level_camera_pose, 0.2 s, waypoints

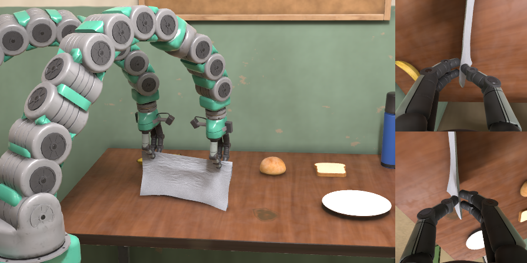R 58 598 1786, 8 98 17, 40 -18 90, 0, tips 0 -13 146, 12 4 147, -12 5 147. L -145 597 1876, 8 98 17, -40 19 -90, 0, tips 0 8 147, 12 -9 147, -12 -9 147. Camera 741, 0 27 96, 100 1 0
R515650696508598517540482590000t500500500i500500500m500500500 L464649719508598517460519410000t500500500i500500500m500500500

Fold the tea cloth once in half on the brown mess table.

R518645704510597522540476589000t500519491i500485493m500487493 L466645727509597522460524411000t500479489i500516493m500514494
